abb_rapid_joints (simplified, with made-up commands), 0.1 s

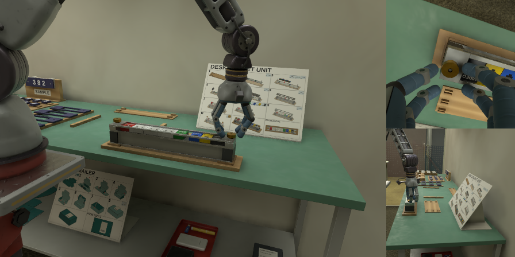R joints 52 34 104 5 41 -164, 644 -429 99, 6 2 -100, -32 95 0, 34, tips 18 -25 147, 18 25 147, -18 24 146, -18 -24 146. Torso joints 392. Base. Camera -63 -524 322, 91 27 -30, 30 -95 4
MoveAbsJ [52.0,33.6,104.3,5.4,40.7,-164.5], v10, fine, tool0;
g_MoveTo 33.6;
Set_thumb [18.4,-24.9,146.6];
Set_index [18.4,24.8,146.6];
Set_middle [-18.4,24.5,146.3];
Set_ring [-18.4,-24.3,146.3];
Set_torso [391.5];
Set_base [0.0,0.0,0.0];

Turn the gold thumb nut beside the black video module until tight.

MoveAbsJ [51.9,33.7,104.2,5.4,40.7,-164.2], v10, fine, tool0;
g_MoveTo 29.1;
Set_thumb [18.4,-21.4,146.6];
Set_index [18.4,21.3,146.6];
Set_middle [-18.4,21.5,146.3];
Set_ring [-18.4,-21.3,146.3];
Set_base [0.0,-0.2,0.0];
